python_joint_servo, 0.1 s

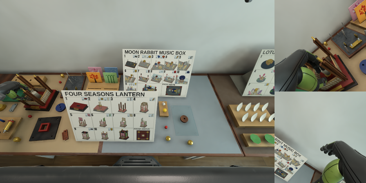R joints 116 49 -74 82 82 -97 32, 529 -289 572, -1 0 -100, 100 0 -1, 96, tips 15 -12 123, 21 106 124, 4 106 125, -13 107 122, -28 104 102. L joints 65 85 -95 70 136 -24 -50, 446 612 139, 11 0 -99, -99 5 -11, 16, tips 15 -31 125, 24 -62 125, 6 -63 125, -10 -40 66, -21 -39 60. Torso joints 475. Base. Head 0 55. Camera 95 2 682, 57 0 -82, 0 -100 0
right.servo_j([2.029, 0.848, -1.286, 1.439, 1.431, -1.699, 0.563])
right.gripper.move(0.096)
right.move_thumb(0.015, -0.012, 0.123)
right.move_index(0.021, 0.106, 0.124)
right.move_middle(0.004, 0.106, 0.125)
right.move_ring(-0.013, 0.107, 0.122)
right.move_little(-0.028, 0.104, 0.102)
left.servo_j([1.133, 1.489, -1.661, 1.214, 2.379, -0.422, -0.879])
left.gripper.move(0.016)
left.move_thumb(0.015, -0.031, 0.125)
left.move_index(0.024, -0.062, 0.125)
left.move_middle(0.006, -0.063, 0.125)
left.move_ring(-0.010, -0.040, 0.066)
left.move_little(-0.021, -0.039, 0.060)
torso.move(0.475)
base.move(0.000, 0.000, 0.000)
head.move(0.001, 0.960)

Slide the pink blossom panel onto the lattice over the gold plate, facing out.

right.servo_j([2.029, 0.846, -1.286, 1.437, 1.430, -1.698, 0.563])
left.servo_j([1.218, 1.548, -1.621, 1.280, 2.177, -0.511, -0.696])
left.move_little(-0.021, -0.039, 0.059)
head.move(-0.002, 0.958)
